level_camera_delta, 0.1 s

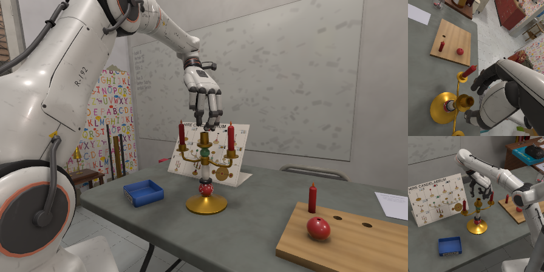R 0 72 723, -12 99 9, 49 14 -86, 52, tips 21 29 177, 33 103 178, 8 103 178, -14 57 94, -30 56 85. Base. Camera 378, 0 16 99, 100 3 0

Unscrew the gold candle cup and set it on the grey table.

R500501499500502500499t500502500i500498500m500499500r500501499l500500500 B500500500
